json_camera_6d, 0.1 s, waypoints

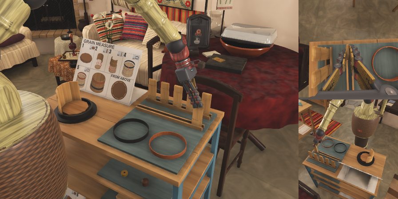R 215 14 1181, 38 88 28, -51 45 -73, 9. Base. Camera 766, -1 -86 -51
{"arm": {"position": [0.215, 0.014, 1.181], "rotation": [0.770, -0.135, -0.624, -0.514, 0.448, -0.732], "gripper": 0.009}, "base": [0.000, 0.000, 0.000]}

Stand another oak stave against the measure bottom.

{"arm": {"position": [0.204, -0.017, 1.168], "rotation": [0.767, -0.132, -0.627, -0.521, 0.442, -0.730], "gripper": 0.000}, "base": [0.000, 0.000, 0.000]}
